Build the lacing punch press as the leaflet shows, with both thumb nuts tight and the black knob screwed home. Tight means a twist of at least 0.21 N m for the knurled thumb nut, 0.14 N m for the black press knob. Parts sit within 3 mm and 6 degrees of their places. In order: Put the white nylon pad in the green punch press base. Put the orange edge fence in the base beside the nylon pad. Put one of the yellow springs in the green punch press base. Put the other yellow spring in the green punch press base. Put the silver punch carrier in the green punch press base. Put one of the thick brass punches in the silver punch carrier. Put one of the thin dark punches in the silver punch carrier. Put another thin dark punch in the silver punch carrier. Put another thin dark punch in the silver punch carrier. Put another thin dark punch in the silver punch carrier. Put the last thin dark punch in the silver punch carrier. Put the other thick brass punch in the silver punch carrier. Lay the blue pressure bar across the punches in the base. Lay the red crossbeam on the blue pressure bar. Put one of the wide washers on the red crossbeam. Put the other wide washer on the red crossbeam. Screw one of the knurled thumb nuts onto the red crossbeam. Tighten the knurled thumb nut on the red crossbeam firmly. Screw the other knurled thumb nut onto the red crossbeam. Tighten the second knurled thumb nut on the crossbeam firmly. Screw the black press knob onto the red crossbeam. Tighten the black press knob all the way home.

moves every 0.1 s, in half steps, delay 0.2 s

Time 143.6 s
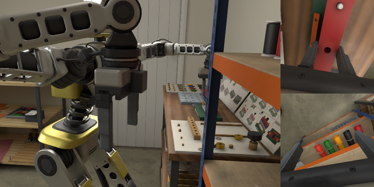C514 R491546358500600500533500594110e421508350 L586573546500600500400500508038e526521585

hold
hold
L500492500
L500474500
L499454488
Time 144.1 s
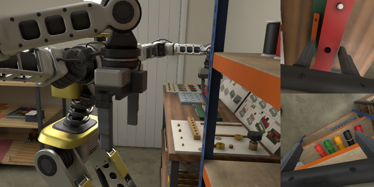C514 R491546358500600500533500594110e421508350 L586573546500600500400500508048e526521585

L495438469e514478488
L493450441500500500497
L490486416
L488518403
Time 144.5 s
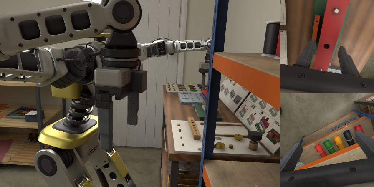C514 R491546358500600500533500594110e421508350 L586564543500600500400500508048e527518584

L488528399
L488530399
L488532399e548486447
L489532398500500500496
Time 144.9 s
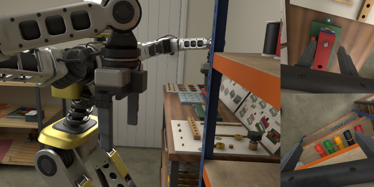C514 R491546358500600500533500594110e421509350 L584564526500600500400500508045e535515577

L489530398
L488530399
L488530399
L489530400499500498497
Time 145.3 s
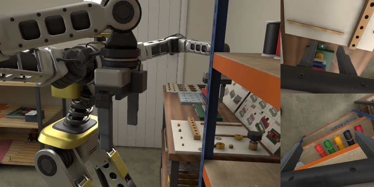C514 R491547358500600500533500594110e421508350 L581572501500600501400499508041e546513564

L489532400e534504420
L488534403e529504419
L490540412
L492542437
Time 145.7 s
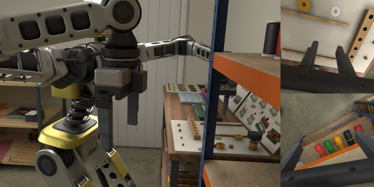C514 R491546358500600500533500594110e421508350 L578578480500600501400500508038e555514547

L495540469
L500530493
hold
hold
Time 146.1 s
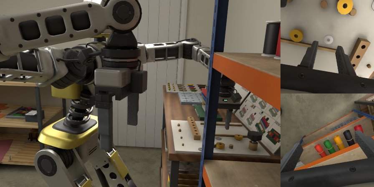C514 R491547358500600500533500594110e421508350 L577587466500600501400500508038e558517534

hold
hold
L498510501
L498522501
L497530502498500501500
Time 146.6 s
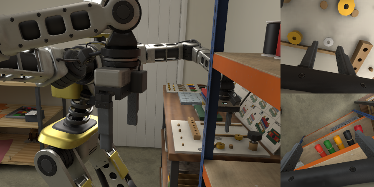C514 R491546358500600500533500594110e421509350 L577589466500600500400500508038e558518534

L496532501
L498526501
L500518500
hold
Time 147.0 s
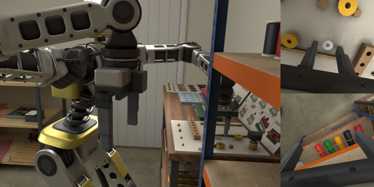C514 R491546358500600500533500594110e421509350 L576594466500600500400500508038e559521534

hold
hold
L500502500500500500496
hold
L500502500500500500496
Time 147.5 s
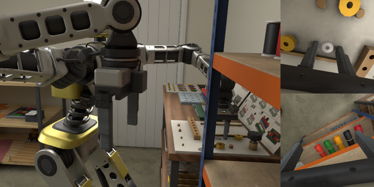C514 R491546358500600500533500594110e421508350 L576597466500600499400500508038e559522534

L500502500500500500496
L500502500500500500496
L500502500500500500496
L500502500500500500496
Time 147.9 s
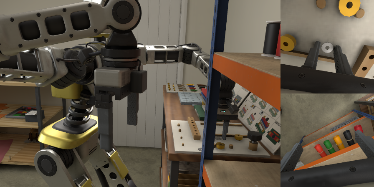C514 R491546358500600500533500594110e421508350 L576597466500600500400500508030e559522534

L500502500500500500496
L500502500500500500496
hold
L500492500500500500496
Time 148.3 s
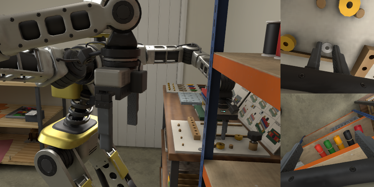C514 R491546358500600500533500594110e421508350 L576597466500600500400500508022e559522534

L500476500
L502450503
L502428510
L503418529
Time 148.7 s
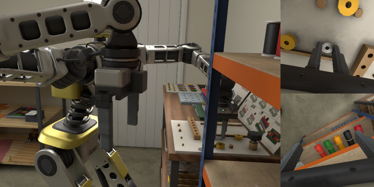C514 R491547358500600500533500594110e421509350 L576594466500600500400500508022e559521534

L506420554e482458551
L509436576
L510454591
L511468600
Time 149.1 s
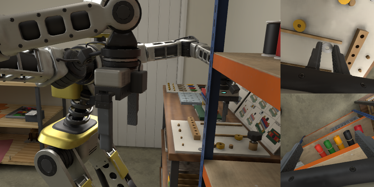C514 R491547358500600500533500594110e421509350 L577578473500600499400500508022e556514542

L511474602
L512478604
L512480604
L512480604
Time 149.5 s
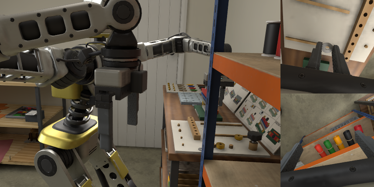C514 R491546358500600500533500594110e421509350 L579570493500600499400500508022e549512559

L513478603
L513478603e452506550
L512478604e453508545
L511478602e456508538
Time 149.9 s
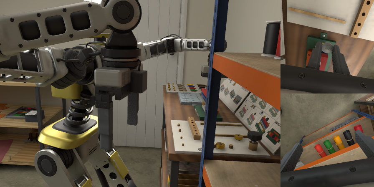C514 R491546358500600500533500594110e421509350 L582565516500600499400500508022e538515574

L513478603
L513478603
L512478604
L511484600
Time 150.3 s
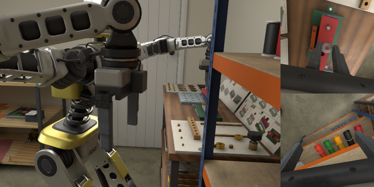C514 R491547358500600500533500594110e421509350 L585561538500600499400500508022e529516583

L509492594
L508508570
L504524537
L502526510
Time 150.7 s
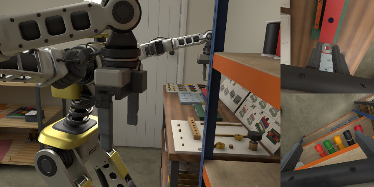C514 R491546358500600500533500594110e421509350 L587557559500600499400500508022e522519587

L501514502
hold
hold
L500512497
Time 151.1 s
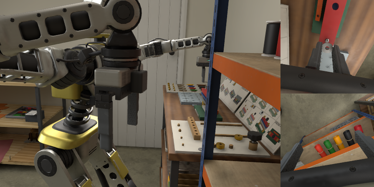C514 R491546358500600500533500594110e421509350 L588561564500600500400500508022e521521588

L500524497
L500528497
L502524499
L500520500
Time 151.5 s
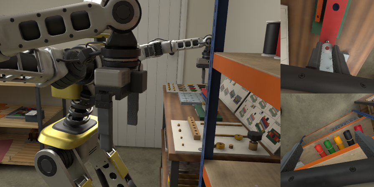C514 R491546358500600500533500594110e421509350 L588564564500600500400500508022e521521588

L500516500
hold
hold
hold
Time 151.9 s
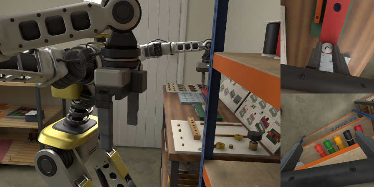C514 R491546358500600500533500594110e421509350 L588568564500600500400500508022e520522588

L500504500
L500508500
hold
L500502500
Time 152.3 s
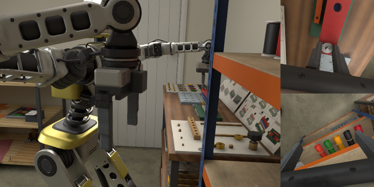C514 R491546358500600500533500594110e421509350 L588569564500600500400500508022e520522588

hold
hold
L500500500500502500512
hold
hold
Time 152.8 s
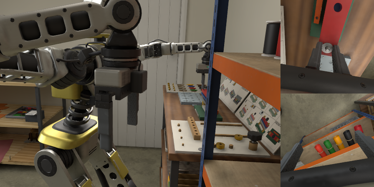C514 R491546358500600500533500594110e421509350 L588570564500600500400500508022e520522588

hold
L499492498500496500500
L500474497499490498500
L497458485497476500500
L490450465494456502500
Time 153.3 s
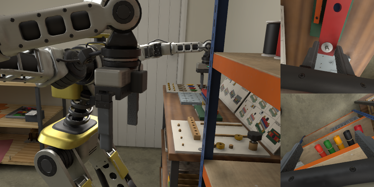C514 R491546358500600500533500594110e421509350 L588568564500600500400500507034e520522588

L485460440491442504496
L480484419490434507500
L475504405491432509497
L473514399491432509500e515490490
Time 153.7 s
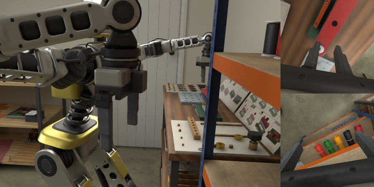C514 R491546358500600500533500594110e421509350 L585560554500600494404498473030e521521588

L472516397491434509496e516486489
L474516396490434510500
L474518396491434511497
L473518399492434513500
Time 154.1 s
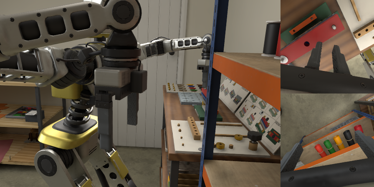C514 R491546358500600500533500594110e421509350 L579562533498599488428490431023e525518585

L473516399492434513497
L472516397490434514500
L474516396491434516497e540486462
L475516398493434517500e540482460
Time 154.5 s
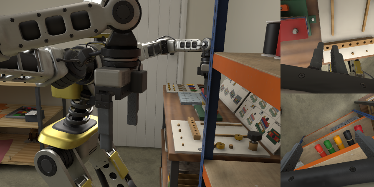C514 R491546358500600500533500594110e421509350 L573566511496598481470480406017e532517580

L475514398493434517497e541484454
L473516399492434520500e542488449
L472516397492436520500e541488444
L472516397493436522500e541488437
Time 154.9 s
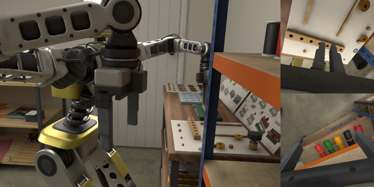C514 R491546358500600500533500594110e421509350 L568570489495596473520475405011e541513571

L473516399494436523497e539490431
L475516398493436525500e536490429
L475516398493438525497e533498425
L476518400494438526500e530498421
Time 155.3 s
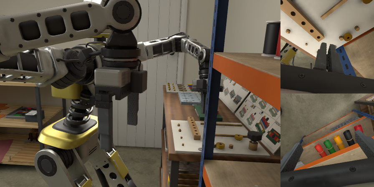C514 R491547358500600500533500594110e421509350 L562573467493594467565479427005e550511557

L478530413494438526500
L485550433496442525500
L490558458495456521500
L497550482496472512500
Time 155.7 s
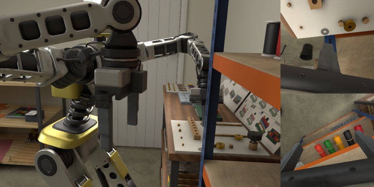C514 R491547358500600500533500594110e421509350 L556579447492591460593492464000e556510540

L500532497499486506500
hold
hold
hold
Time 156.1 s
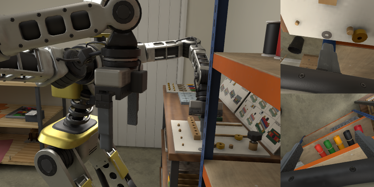C514 R491546358500600500533500594110e421509350 L555588443492590457598500481000e558515535

L498508494
L495518486
L494524487
L495524493
L498520494498500501500
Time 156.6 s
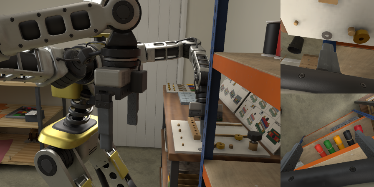C514 R491546358500600500533500594110e421509350 L555590442492590457598500481000e558516533

L500518493
L501514494
L499512496
hold
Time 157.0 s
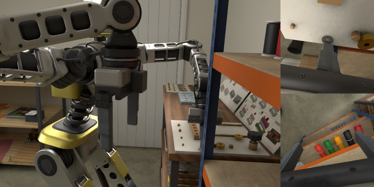C514 R491546358500600500533500594110e421509350 L554594440491590457598500481000e559519531

hold
L496506505
L496506512
L494506519
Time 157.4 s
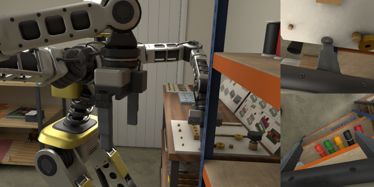C514 R491546358500600500533500594110e421509350 L554595440492590456598500481000e559519531

L494506523
L496506522
L496506522
L496506522
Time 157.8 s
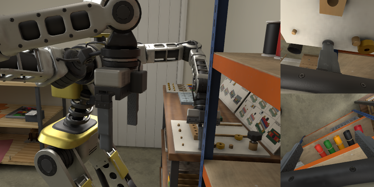C514 R491547358500600500533500594110e421509350 L553595443492589456598500481000e559519533

L496506522
L496506522
L496506522
L494506523
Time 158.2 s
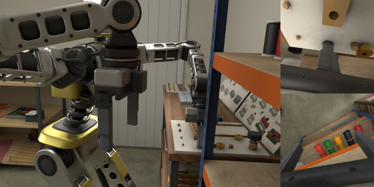C514 R491546358500600500533500594110e421509350 L553595446492589456598500481000e558519537

L496506522
hold
L499504508
L499496508504500499500
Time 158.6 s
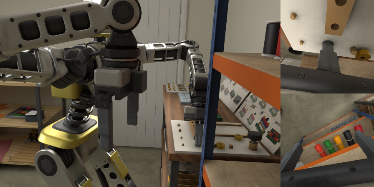C514 R491546358500600500533500594110e421509350 L552595450492589456598500481000e557519541

L501486512509500499514e499476498
L501478504516500499500e499438464
L499478498525498497500e493392420
L502480496533496494516e483388399
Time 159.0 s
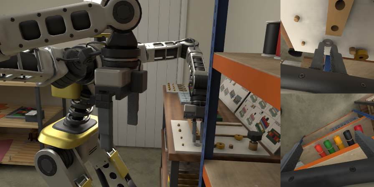C514 R491546358500600500533500594110e421509350 L552593451492591460598500481014e557517541

L506474498541494493500e472404390
L504472499544494493507e468428395
L502476499537496494500e471454420
L499486498524498496500e482478449
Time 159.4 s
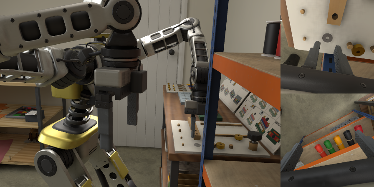C514 R491546358500600500533500594110e421509350 L553588451497599485599501485037e554495522

L500494500510500498500
hold
hold
L500514503
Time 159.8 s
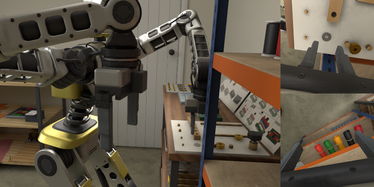C514 R491546358500600500533500594110e421509350 L553586451500600500599500486037e549489510

L498530504e499504484
L497544507501500502500e495504472
L497546507e495506469
L498538504
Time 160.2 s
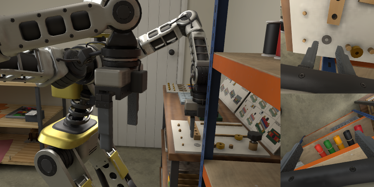C514 R491546358500600500533500594110e421509350 L553590451500600500599500486037e549489509

L498524501
hold
L500504500
hold
